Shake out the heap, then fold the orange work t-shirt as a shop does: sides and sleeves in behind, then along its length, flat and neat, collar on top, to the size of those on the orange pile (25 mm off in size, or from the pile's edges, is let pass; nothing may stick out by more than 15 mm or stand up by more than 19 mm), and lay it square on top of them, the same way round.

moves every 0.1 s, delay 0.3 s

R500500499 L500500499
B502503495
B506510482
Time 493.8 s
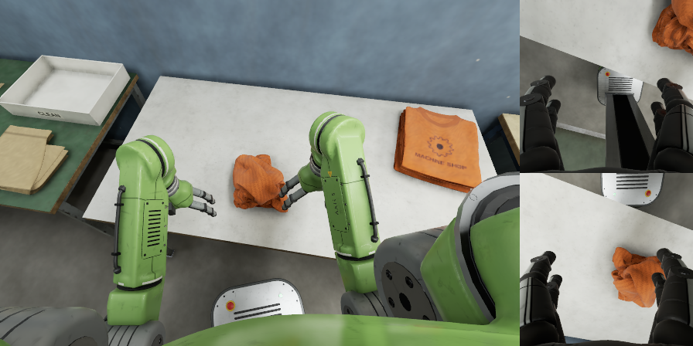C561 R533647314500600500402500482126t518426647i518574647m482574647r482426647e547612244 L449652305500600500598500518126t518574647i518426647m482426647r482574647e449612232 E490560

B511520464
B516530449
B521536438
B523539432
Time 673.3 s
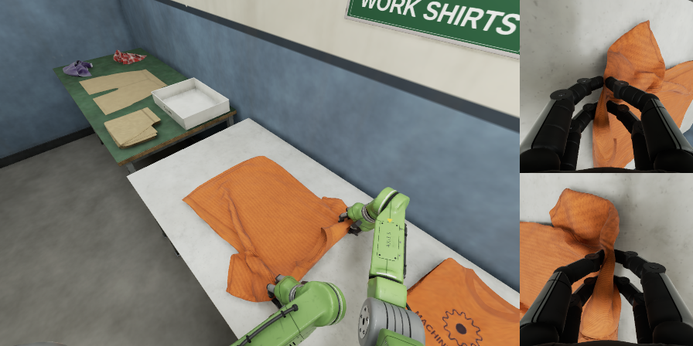C546 R580690367487593535564535431000t519497647i518511647m482505646r482495648e561635272 L512690307470588536441453566000t518505648i518490648m482494648r482505646e464644247 E500546

R506513491496500500500 L506514491
R506512492497500500500 L506513491500500500500
R504509493498500500500 L504510493
R502504496
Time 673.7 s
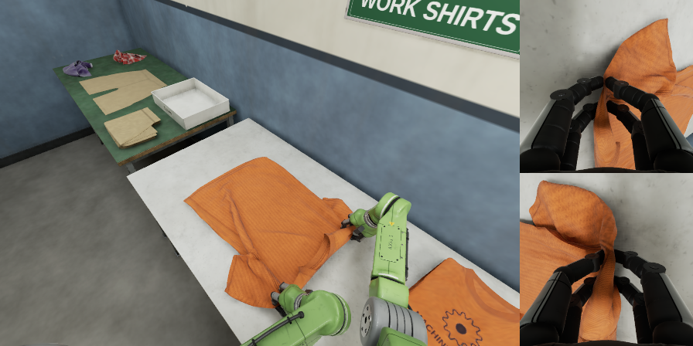C546 R583696363486594530564531430000t519497647i518511647m482505646r482495648e562636273 L515696304469588535441453566000t518505648i518490648m482494648r482505646e465644247 E500546

hold
hold
hold
hold
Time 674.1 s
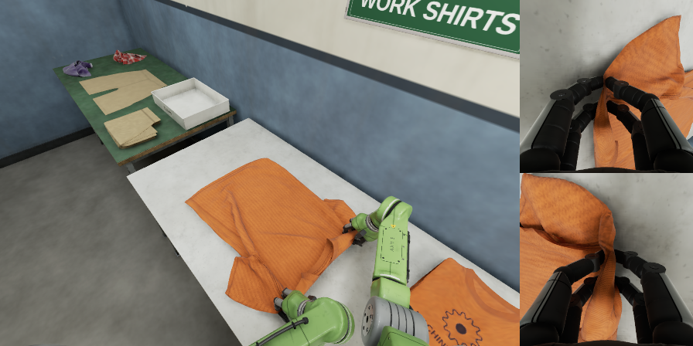C546 R584700361486595528564530429000t519497647i518511647m482505646r482495648e563636273 L517700301469588535441453566000t518505648i518490648m482494648r482505646e466645246 E500546

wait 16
Ri500454466m500458466r500545463 Lt500465475i500549461r500457466
Rt500521485i500465477m500469478r500534475 Lt500476484i500538474m500535474r500468478
Rt500496497i500492494m500498495r500504493 Lt500502495i500509492m500505492r500498495
Rt500475500i500517499m500523500r500478499 Lt500523499i500482498m500479498r500523500
Rt500472500i500523500m500528501r500473499 Lt500527500i500475499m500474499r500529501
Rt500477501i500524502m500527502r500474501 Lt500523501i500474502m500475501r500528502
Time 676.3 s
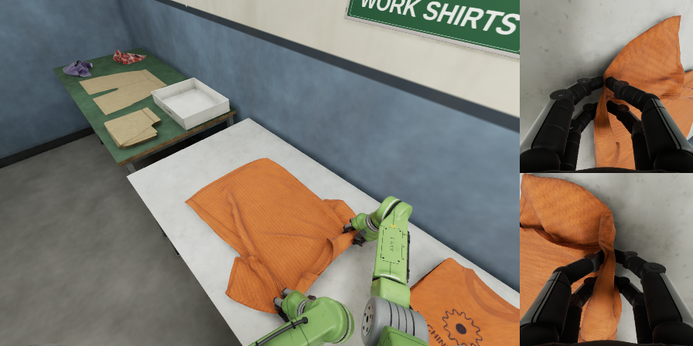C546 R585700361486595528564530429000t519495646i518511647m482505646r482494647e563636273 L517700302469588535441453566000t518506647i518491648m482493648r482504646e466645246 E500546

Rt500492501i500511501m500512501r500488501 Lt500508500i500488501m500488501r500512501
Rt500499500i500503500m500503500r500497500 Li500497500m500497500r500503500
Rt500502500m500499500r500501500 Lr500499500
Lt500499500i500501500
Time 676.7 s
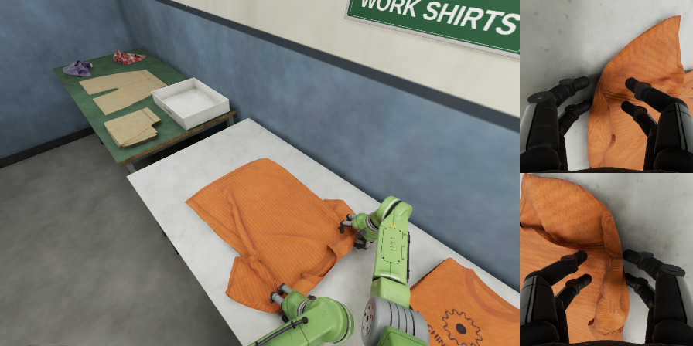C546 R584700361486595528564530429048t519467646i518531646m482532646r482468646e563636273 L517700302469588535441453566049t518533646i518468647m482468646r482532646e466645246 E500546

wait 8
R497492499498499499500t500495500i500505500m500504500r500495500 L500492501498500498500t500505500i500495500m500496500r500504500
R495485499496499499500t500489500i500510500m500510500r500490500 L500485503495500496500t500510500i500489500m500490500r500510500
R495481499495500499500t500487500i500513500m500513500r500487500 L500482504494500495500t500513500i500487500m500487500r500513500
R494482499495500499500 L499483504494500495500
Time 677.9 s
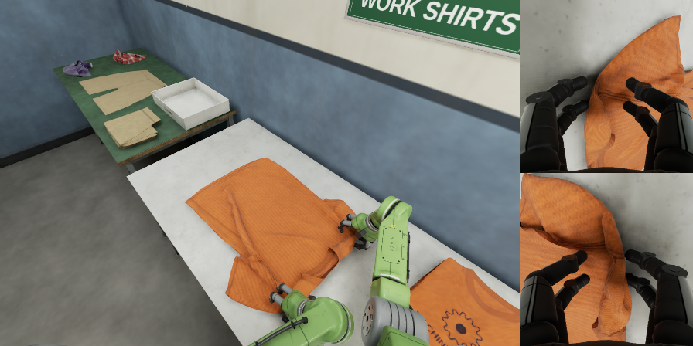C546 R584700361486595528564530429048t519468646i518532646m482533646r482468646e563636273 L517700302469588535441453566049t518532647i518468647m482467646r482533646e466645246 E500546

R494483498495500499500 L501484505494500495500
R493486497494499499500 L503486506494500495500
R492490495494499498500 L507490508494500495500
R491494494495500497500 L510494511494500495500
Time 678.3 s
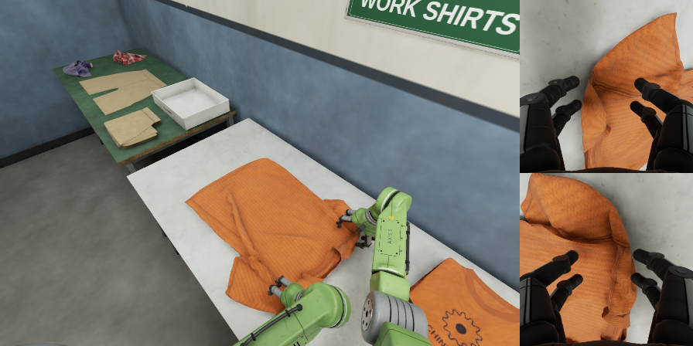C546 R583693361487597522565525428072t519455647i518544646m482544647r482456647e563634275 L517694303475593528439462569073t518545647i518456647m482456647r482544647e466644248 E500546

R490498492496500497500 L511498513494500494500
R489500491495500497500 L512500514494500494500
R488501491495500496500 L513500514494500494500
R488501491495500496500 L514501514493500494500
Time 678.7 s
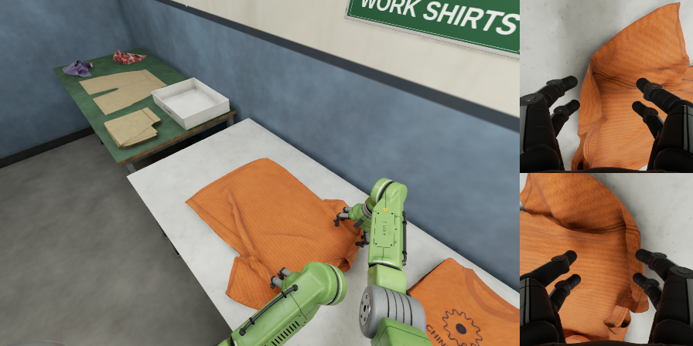C546 R580689359490598514566517427075t519454646i518546646m482546646r482454646e561632277 L520690306482596520436473572076t518546647i518454647m482454646r482546646e469642251 E500546

R488501491495500497500 L514501515494500494500
R488501491495500497500 L513501514494500494500
R489502492496500497500 L512502513494500494500
R491504492496500497500 L510504511494500494500
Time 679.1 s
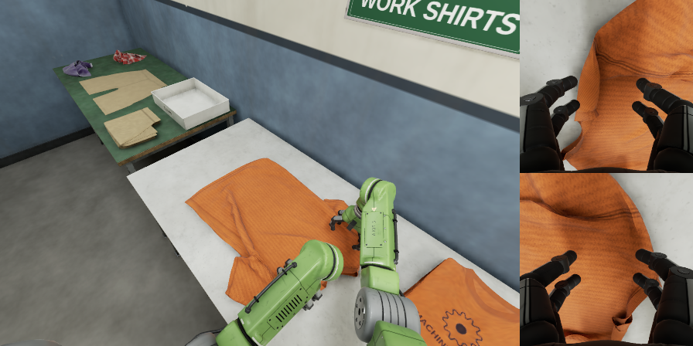C546 R576690356495600508566509426075t519454646i518546646m482546646r482454646e558632277 L526690312490599510434486574076t518546647i518454647m482454646r482546646e473640258 E500546

R493508494497500498500 L507508508
R495512495 L504512504499500498500
R497516497 L502516501
R499517498 L501517500
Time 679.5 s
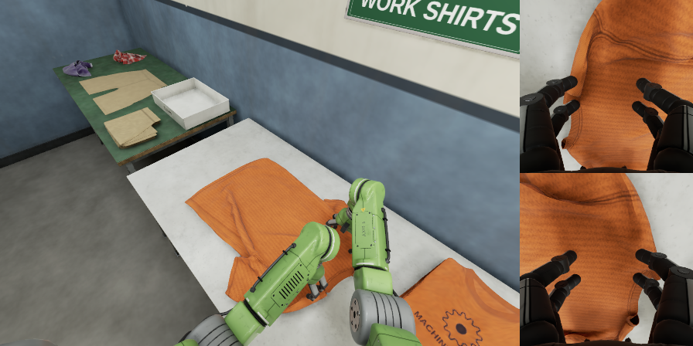C546 R572691352499600501567501425075t519454646i518546646m482546646r482454646e556632276 L532692318498600501434498575076t518546647i518454647m482454646r482546646e477638265 E500546

R499516498 L500516499
R500513497 L500513498
R501509496 L501509497
R504505494 L503506494
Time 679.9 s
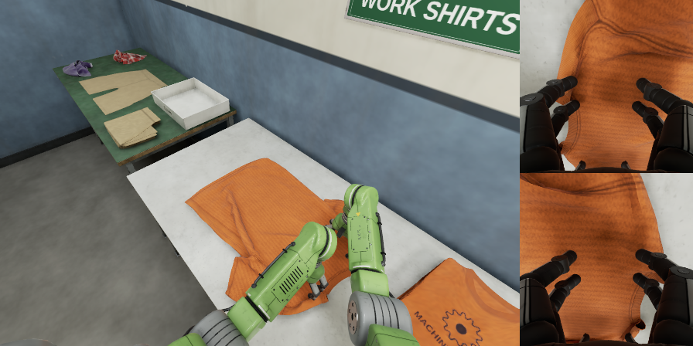C546 R571698351500600500567500425075t519454646i518546646m482546646r482454646e555633276 L534698319499600500434500575076t518546647i518454647m482454646r482546646e478638266 E500546

R507502490 L506502490
R511500487 L509500486
R514499485 L512499482
R515499483 L514499480
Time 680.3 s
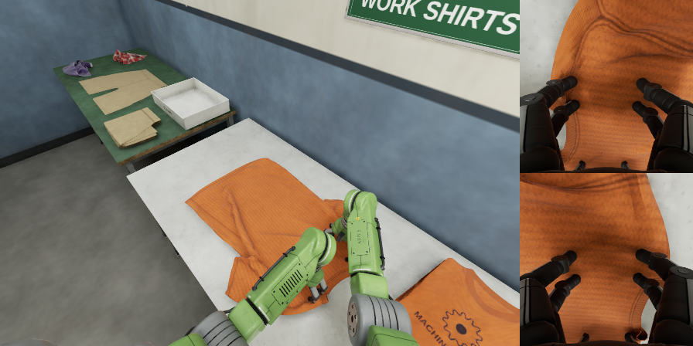C546 R572702350500600500567500425075t519454646i518546646m482546646r482454646e556635274 L535703318499600500434500575076t518546647i518454647m482454646r482546646e479638265 E500546

R516499483 L514499480
R516499483 L513500480
R516499483 L513500480
R516500483 L514500479
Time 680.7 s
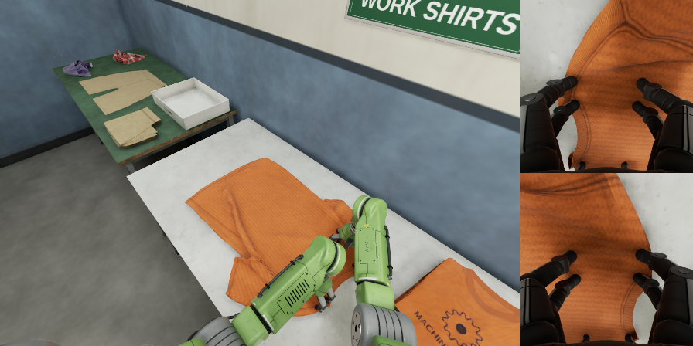C546 R577703344500600500567500425075t519454646i518546646m482546646r482454646e557636270 L540703312499600500434500575076t518546647i518454647m482454646r482546646e480639263 E500546

R516500483 L514499480
R516499483 L513499480
R515496485 L511497482
R512494487 L509494484
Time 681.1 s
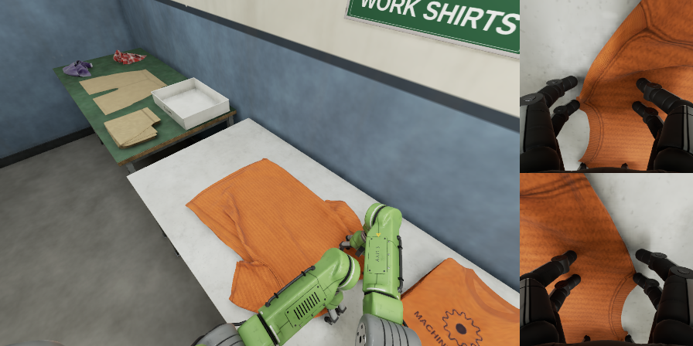C546 R584703338500600500567500425075t519454646i518546646m482546646r482454646e558637265 L546703304499600500434499575076t518546647i518454647m482454646r482546646e482639260 E500546

R509489491 L505489488
R506484495 L501484491
R504479500 L497479495
R502476502 L495477497
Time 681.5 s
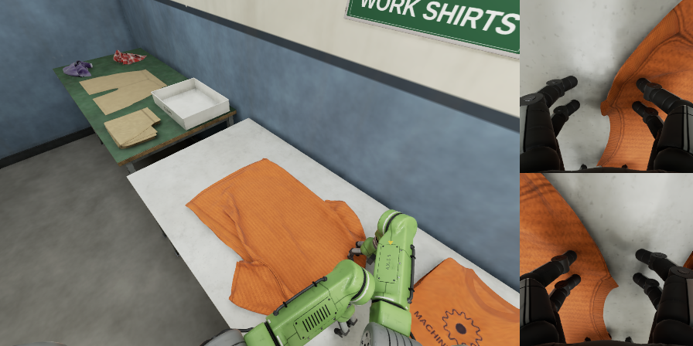C546 R590702332500600500567500425075t519454646i518546646m482546646r482454646e558638261 L551702297499600500434499575076t518546647i518454647m482454646r482546646e484638258 E500546

R501475502 L494476498
R501475502 L495475499
R502475503 L494476498
R502477503 L494478498
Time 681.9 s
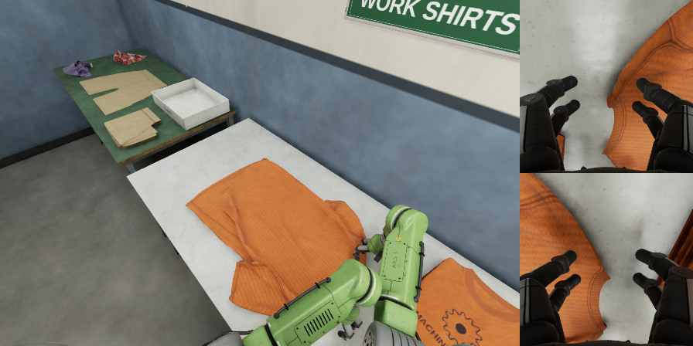C546 R593694331500600500567500425075t519454646i518546646m482546646r482454646e559636262 L550694294500600500434500575076t518546647i518454647m482454646r482546646e483638257 E500546

R500485501 L496485498
hold
R499499499
hold
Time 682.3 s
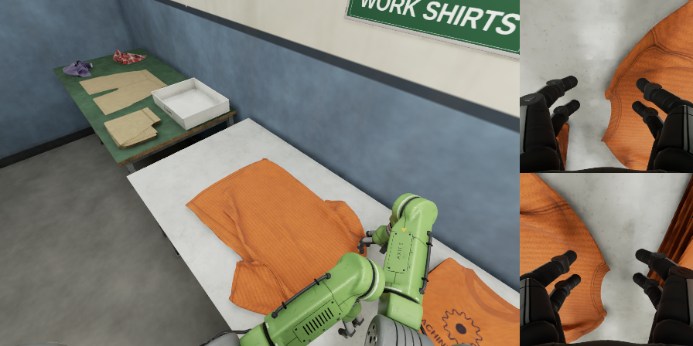C546 R594684333500600500567500425075t519454646i518546646m482546646r482454646e560632264 L548684294500600500434500575076t518546647i518454647m482454646r482546646e482637257 E500546

hold
hold
B500502498
B502507494
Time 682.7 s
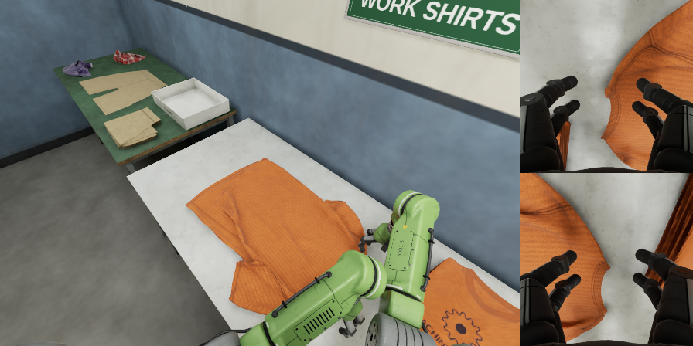C546 R594683333500600500567500425075t519454646i518546646m482546646r482454646e560632264 L548683294500600500434500575076t518546647i518454647m482454646r482546646e482637257 E500546

B504514487
B506523479
B508531472
B510538466
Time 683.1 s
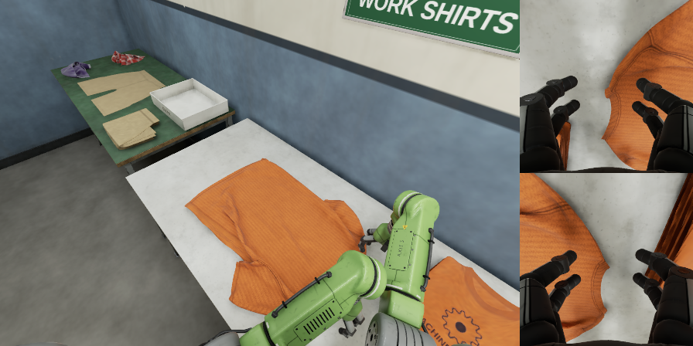C546 R593683333500600500567500425075t519454646i518546646m482546646r482454646e560632265 L548683294499600500434500575076t518546647i518454647m482454646r482546646e482637257 E500546

B512545460
B514551454
B517556449
B518560445
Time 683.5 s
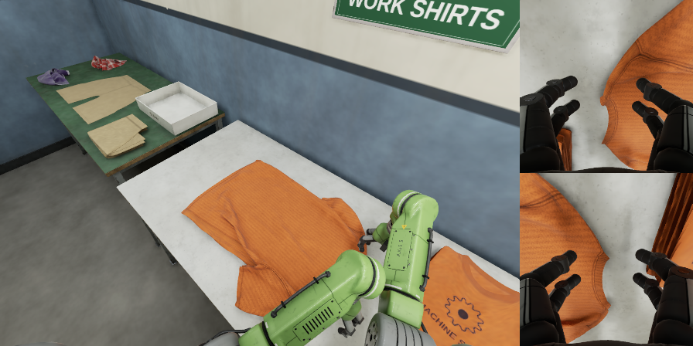C546 R593683333500600500567500425075t519454646i518546646m482546646r482454646e561632265 L547683294500600500434500575076t518546647i518454647m482454646r482546646e483637256 E500546

B519564441
B520567438
B521569436
B522571435
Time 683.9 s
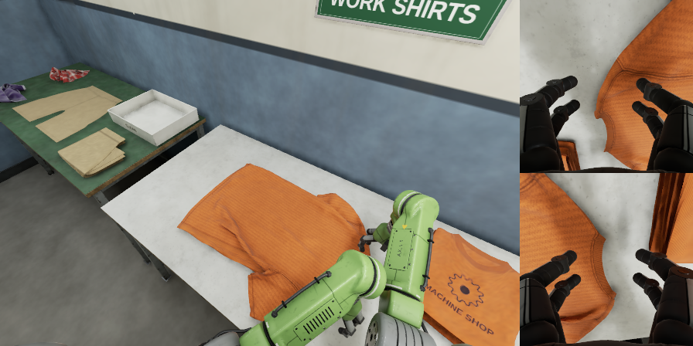C546 R593683333500600500567500425075t519454646i518546646m482546646r482454646e562632265 L548683294499600500434500575076t518546647i518454647m482454646r482546646e484637256 E500546

B522571435
B521570436
B521569437
B520567439
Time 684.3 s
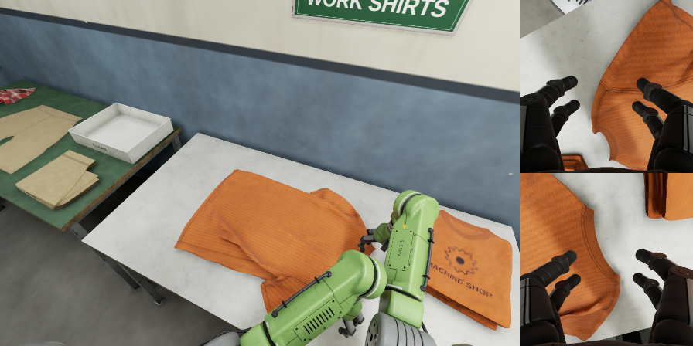C546 R594683333500600500567500425075t519454646i518546646m482546646r482454646e563632265 L548683294500600500434500575076t518546647i518454647m482454646r482546646e485637256 E500546

B519564441
B518559445
B516555449
B514549455
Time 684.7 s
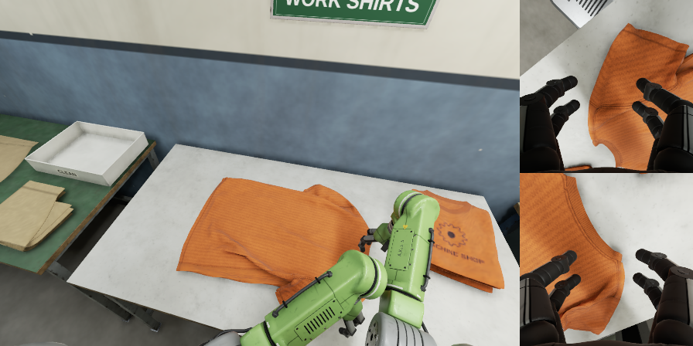C546 R594683333500600500567500425075t519454646i518546646m482546646r482454646e563632265 L549683294500600500434500575076t518546647i518454647m482454646r482546646e486636256 E500546

B512544460
B510537467
B508530473
L501500499 B506522480
